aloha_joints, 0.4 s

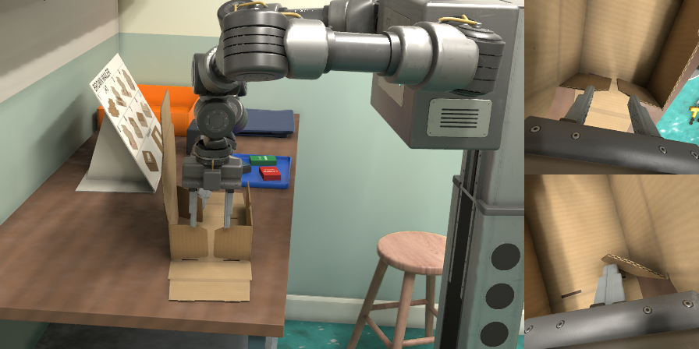R joints 86 26 -116 110 -37 -25 75, 510 -73 42, 31 39 -87, 95 -9 29, 0. L joints 96 18 -113 103 -67 0 83, 493 136 88, 2 -1 -100, -100 2 -2, 53. Torso joints 743. Base. Camera 521 1539 653, -8 -94 -32, -100 8 4
[1.682, 0.314, -1.975, 1.805, -1.178, 0.004, 1.455, 0.48, 1.500, 0.448, -2.019, 1.914, -0.644, -0.442, 1.301, 0.00, 0.743, 0.000, 0.000, 0.000]

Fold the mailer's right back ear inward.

[1.650, 0.303, -1.996, 1.756, -1.166, 0.008, 1.417, 0.50, 1.507, 0.297, -2.012, 1.780, -0.725, -0.495, 1.361, 0.00, 0.742, 0.000, 0.000, 0.000]
